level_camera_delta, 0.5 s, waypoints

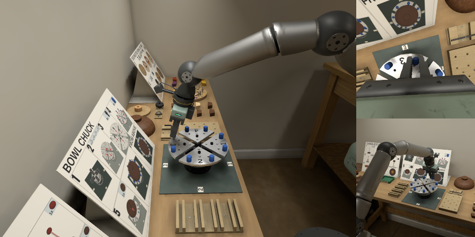R -25 435 660, -25 97 4, 16 0 99, 15. Base. Camera 556, -1 50 87, 100 2 0

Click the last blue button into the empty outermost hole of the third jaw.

R499504499500500500485 B500500500
